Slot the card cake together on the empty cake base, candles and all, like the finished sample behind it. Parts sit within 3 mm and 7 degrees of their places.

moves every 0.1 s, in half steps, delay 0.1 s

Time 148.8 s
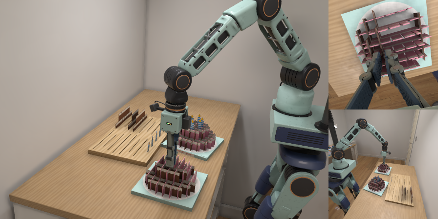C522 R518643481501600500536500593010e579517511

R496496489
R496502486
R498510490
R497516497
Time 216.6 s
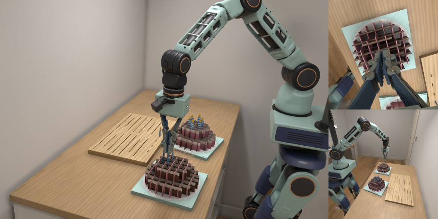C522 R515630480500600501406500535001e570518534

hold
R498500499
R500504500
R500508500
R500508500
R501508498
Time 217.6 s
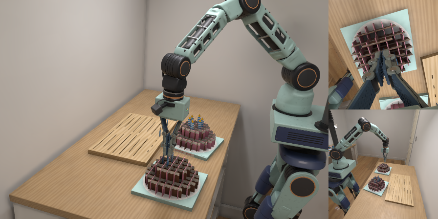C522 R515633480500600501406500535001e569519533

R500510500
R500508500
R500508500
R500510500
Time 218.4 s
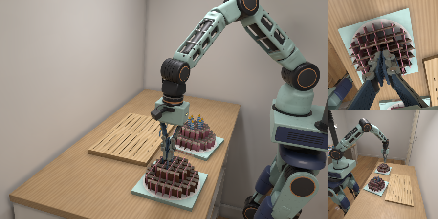C522 R515637480500600501406500535001e568520533

hold
hold
R500500500498500499510
R500500500498500499504
R500492500
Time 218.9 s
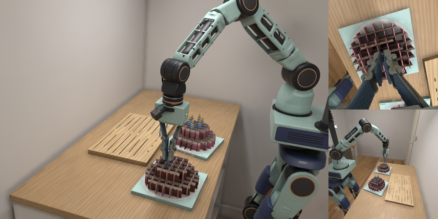C522 R515637480500600500406500535010e567520533

R500480500
R499464513
R497450537
R496454565e523472547
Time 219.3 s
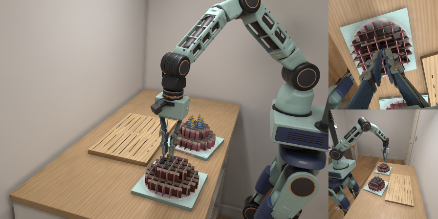C522 R515631482500600500406500535010e569518534

R495472591501498498500
R492488607
R490496611500498500500
R493500611500498500500
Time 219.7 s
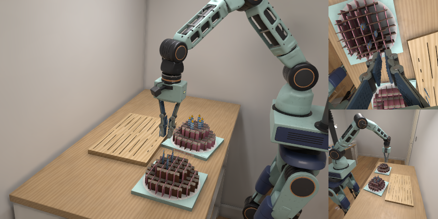C522 R513626502500600500406500534010e574513545

R493500611501498498500
R492500610
R490500611501498498500
R492500613
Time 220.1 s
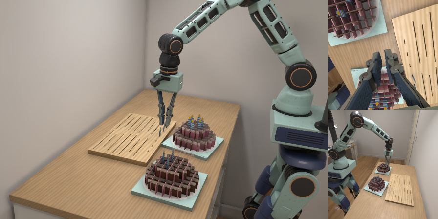C522 R511626526500600500406500533010e579510557

R492500610
R493502611500498500500
R493508608
R491524604e501518551
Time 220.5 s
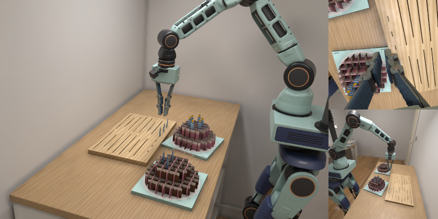C522 R509626549500600499405501531010e582510567

R493546590503498500500
R495568567
R495582539500498500500
R498578517
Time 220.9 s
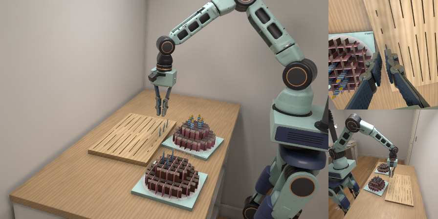C522 R508637567501600500405501530010e580515577

R501556508
R500528503
R499510502
hold
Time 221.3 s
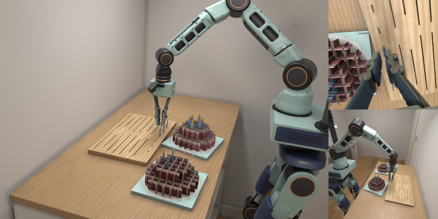C522 R508647568501600499405501530010e575522579

hold
hold
R500504500
R500512500
R500522500
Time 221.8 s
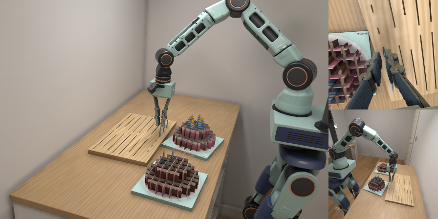C522 R507648568501600500405501530010e575522579

R500526500
R498522499
R500516500
R500508500
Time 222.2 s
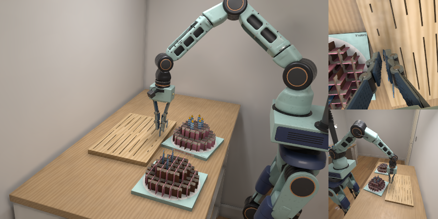C522 R507653568501600499405501530010e572524580

hold
hold
R500500500500500500490
hold
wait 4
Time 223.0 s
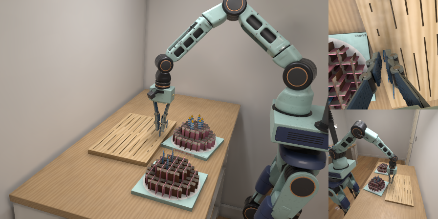C522 R507654568501600500405501530007e572525580

hold
hold
hold
hold
hold
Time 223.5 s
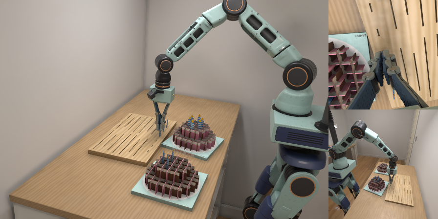C522 R507654568501600500405501530001e572525580

hold
R500486500
R500468500
R500442500
R501418498
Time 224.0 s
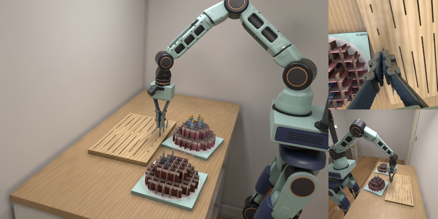C522 R507649568501600500405501530001e573523579

R502402494
R503396487
R508404464500502500500
R513418440
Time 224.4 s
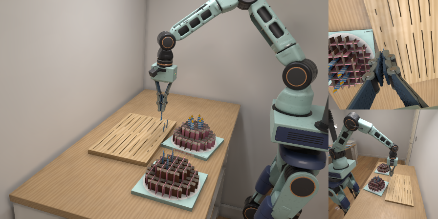C522 R508628566500600500405500530001e582513576

R519444418501502498500
R520464401
R520486395
R521496394498502499500e501492466
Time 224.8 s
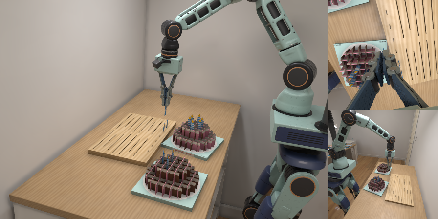C522 R512617545500600501405500532001e588505565

R523500392e498494466
R521498394499502502500e496494462
R523500392
R524502391
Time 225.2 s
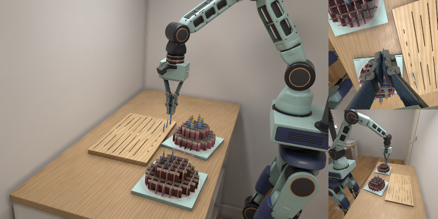C522 R517616525500600500406500533001e587504559

R521502394500502500500
R521502397
R520506401497502500500
R518508409
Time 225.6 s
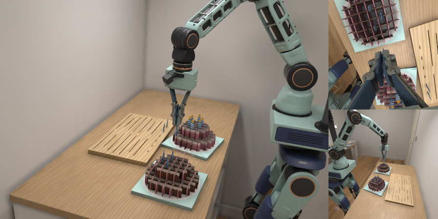C522 R522617502500600501406500534001e584505549

R514510435
R507510461
R503506484
hold
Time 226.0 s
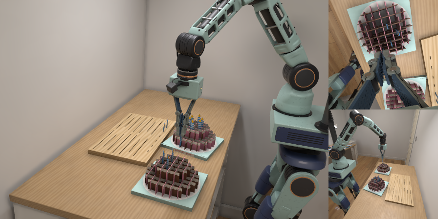C522 R525619489500600500406500534001e581507542

hold
hold
R498510499
R497522497
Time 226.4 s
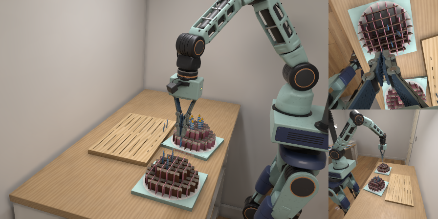C522 R525619489500600500406500534001e581507542

R497538497500502497500
R498548499
R499542502
R502528501
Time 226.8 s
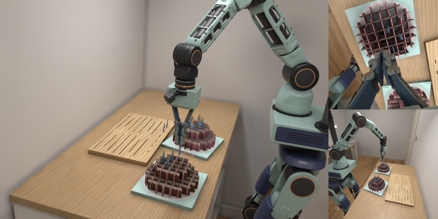C522 R524628489502600500406501535001e577510541

R500514500
hold
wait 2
R500502500
R500504500
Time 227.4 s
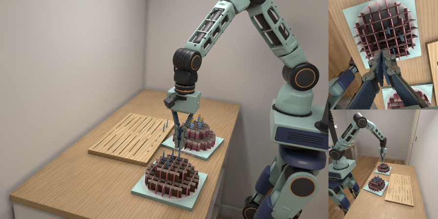C522 R524630489501600500406501535001e576511541

R500508500
R500508500
R500506500
R500506500
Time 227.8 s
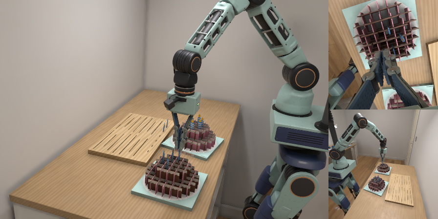C522 R524632489501600500406501535001e575512540

R500506500
R500504500
R500504500
R500504500
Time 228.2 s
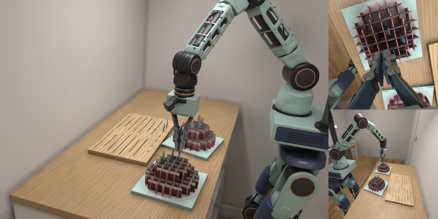C522 R524633489501600500406501535001e575512540

R500506500
R500506500
R500504500
R500504500
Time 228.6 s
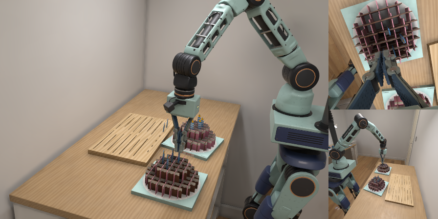C522 R524634489501600500406501535001e574513540

R500506500
R500506500
R500504500
R500504500
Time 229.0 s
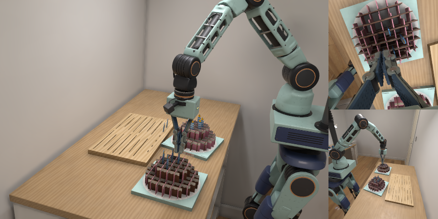C522 R524635489501600500406501535001e574513540

R500506500
R500506500
R500504500
R500504500
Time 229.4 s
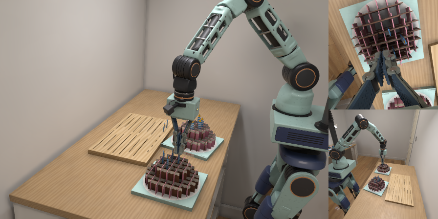C522 R524636489501600500406501535001e573514540

R500504500
hold
hold
hold
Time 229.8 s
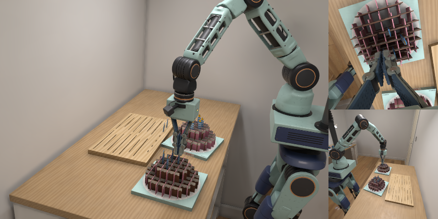C522 R524637489501600500406501535001e573514540

R500500500500500500510
R500500500500500500504
R500494500
R500482500
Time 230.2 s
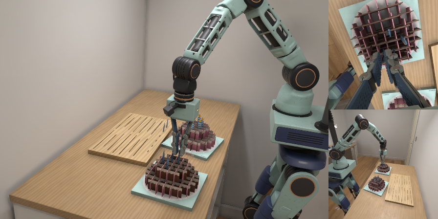C522 R524637489501600500406501535010e573514540

R499466510
R498450527
R492452554500498500500
R488468580
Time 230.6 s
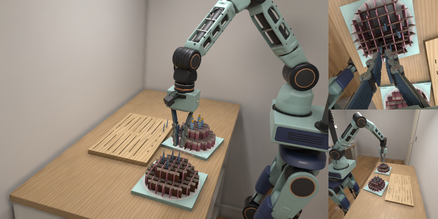C522 R523627495500600500406501535010e578509544

R487486600e521486555
R486496604501498498500
R486498604
R487500600
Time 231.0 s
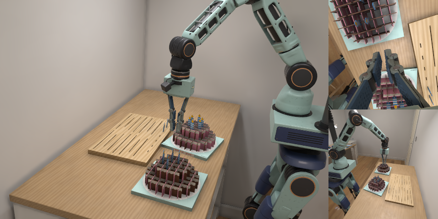C522 R521625514501600500406501534010e582507553

R487500603502498501500
R486500604
R486500604
R486500602
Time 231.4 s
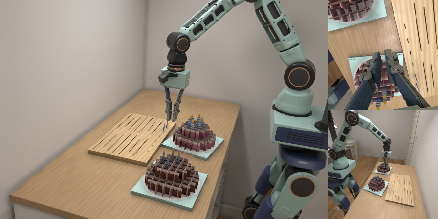C522 R517625536500600500406500533010e585506562

R487500603500498500500
R487502603
R486506604
R486510602503498500500
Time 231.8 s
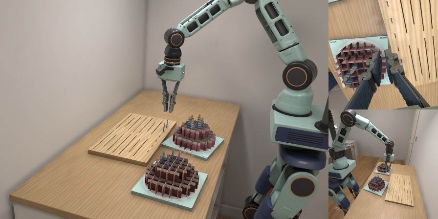C522 R514626558500600499405500532010e587507571

R488528593
R491552577e483536546
R492570554e476540540
R495580533502498501500
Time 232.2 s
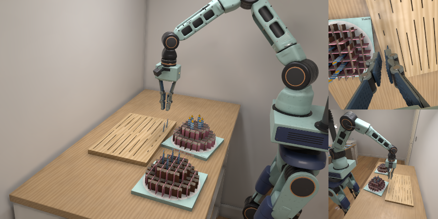C522 R512634577500600500405501531010e585513581

R495570514
R499546504
R500524503
hold
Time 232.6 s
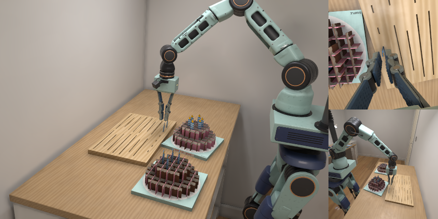C522 R511647580500600500405500530010e580521585

R500502500
hold
hold
R500506500
R500512500
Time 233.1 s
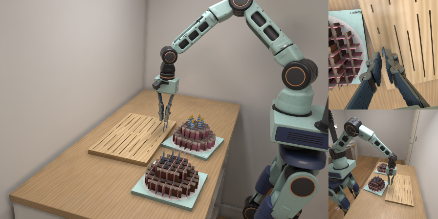C522 R511648580500600500405500530010e579521585

R500522500
R500528500
R500524500
R497514500
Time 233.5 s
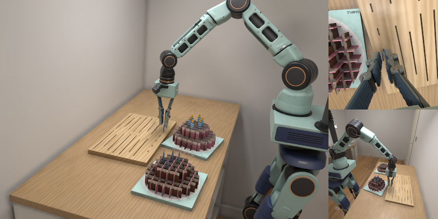C522 R511652580500600500405500530010e577523585

R500508500
hold
R500500500
hold
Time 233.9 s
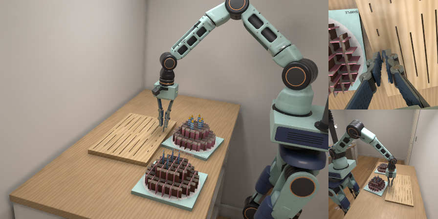C522 R511654580500600500405500530010e576524586

R500500500500500500490
hold
hold
hold
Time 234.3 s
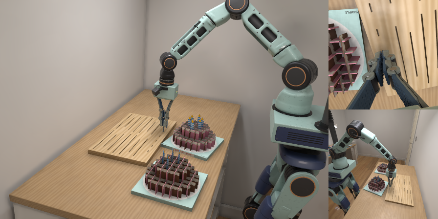C522 R511654580500600500405500530001e576524586

hold
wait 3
R500486500
R500470500
R500442500
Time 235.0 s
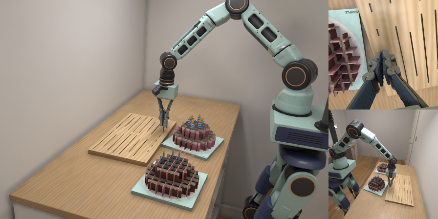C522 R511652580500600500405500530001e578522585

R500420500
R502402494498500499500
R502398486
R503406466
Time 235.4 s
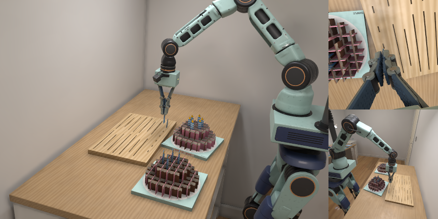C522 R511634580499600500405499530001e586513582

R503416442
R506440417501502498500
R508464403
R509484396498502499500
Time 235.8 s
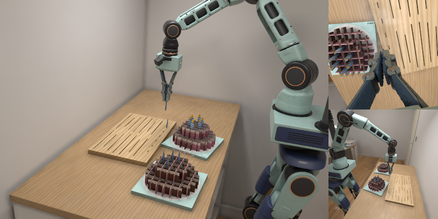C522 R512619568500600500405499531001e590507575

R508494390
R508500393
R507500392499502502500
R508500390
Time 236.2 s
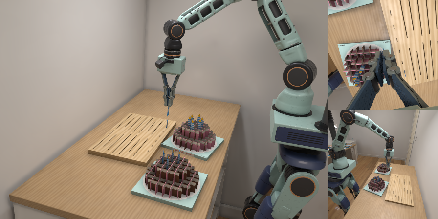C522 R514617546500600500405500532001e589504566

R508500390e482504466
R510500392498502499500
R508500393
R508500390
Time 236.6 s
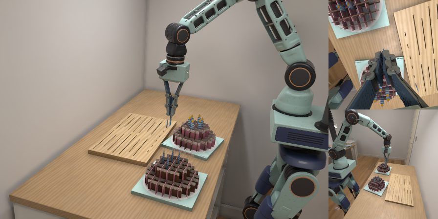C522 R516617522500600500406500533001e586505557

R508502393
R508502393499502502500
R508502393
R510506400
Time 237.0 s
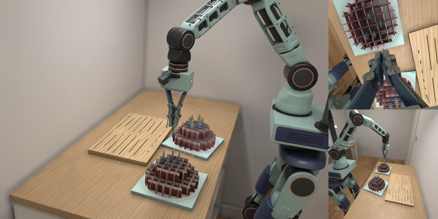C522 R519617496500600501406500534001e579508544

R508508412
R504510437497502500500
R500510463
R500506484
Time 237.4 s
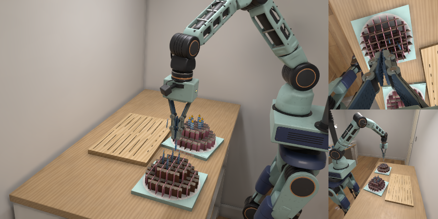C522 R520618480500600501406500535001e576511537

R501500496500500500500
hold
hold
R499510502
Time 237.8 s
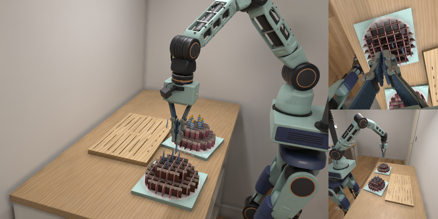C522 R521619478500600500406500535001e575512536

R500522500
R498538499501500498500
R498548499
R500544500
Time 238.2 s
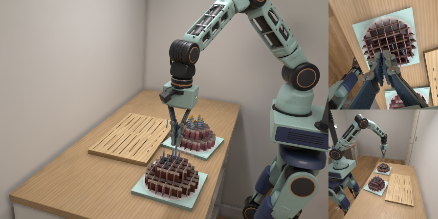C522 R520624478501600500406501535001e573514535

R502530501
hold
R500504500
hold
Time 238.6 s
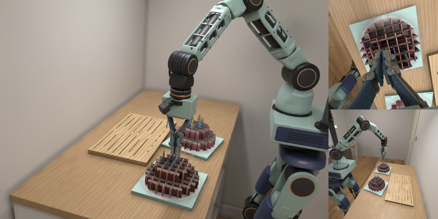C522 R521631478501600501406501535001e571516534

R500500500
hold
R498502499
R497506500
R497508500
R500508500
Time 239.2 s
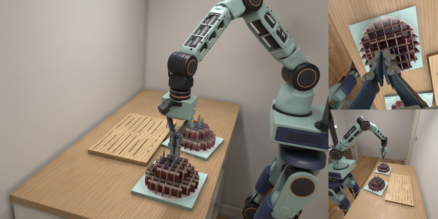C522 R520631478501600501406501535001e571517534

R500506500
R502506501
R500504500
R500504500
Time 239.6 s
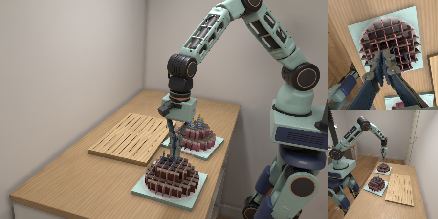C522 R520633478501600501406501535001e570517534

R500506500
R500506500
R500504500
R500504500
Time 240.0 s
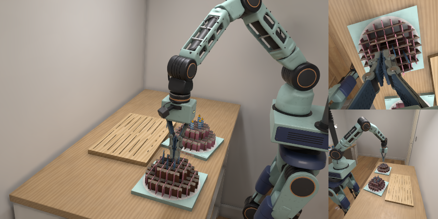C522 R520634478501600501406501535001e570518534

R500504500
R500504500
R500506500
R500506500
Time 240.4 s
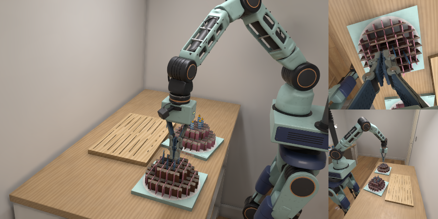C522 R520635478501600501406501535001e569518534

R500504500
R500504500
R500506500
R500506500
